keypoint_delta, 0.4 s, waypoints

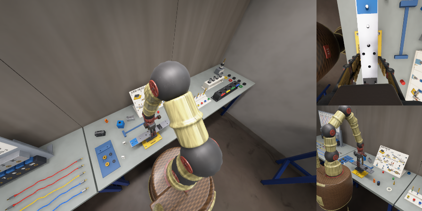R -59 840 387, 0 100 0, -56 0 83, 55. Base. Camera 1820, 0 78 62, 100 0 0

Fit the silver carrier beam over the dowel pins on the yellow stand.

R502500497493501510504500493 B500500500
